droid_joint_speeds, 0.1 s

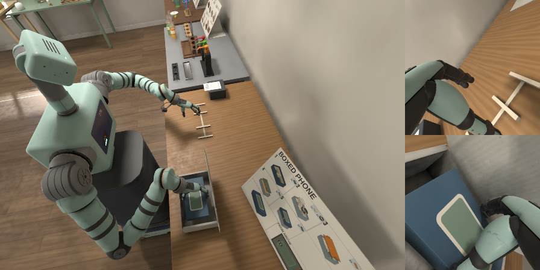R joints 10 32 -23 130 41 -116 70, 394 -241 858, -2 -23 -97, 100 0 -3, 81, tips 13 -15 101, 17 93 102, 4 91 106. L joints 19 57 -29 130 44 -74 65, 442 215 907, 20 -5 -98, -94 25 -21, 78, tips 12 6 105, 18 -84 106, 4 -85 105. Torso joints 274. Base. Camera 452 -545 1692, 3 61 -79, 98 -16 -9

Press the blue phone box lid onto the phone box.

[-0.08, 0.08, -0.17, -0.20, -0.31, 0.44, -0.06, 0.02, 0.000, 0.000, 0.000, 0.000, 0.000, 0.000, 0.000, 0.000, 0.000, 0.00, 0.00, 0.00, 0.00, 0.00, 0.00, 0.00, 0.04, 0.000, 0.000, 0.000, 0.000, 0.000, 0.000, 0.000, 0.000, 0.000, 0.000, 0.000, 0.000, 0.00]
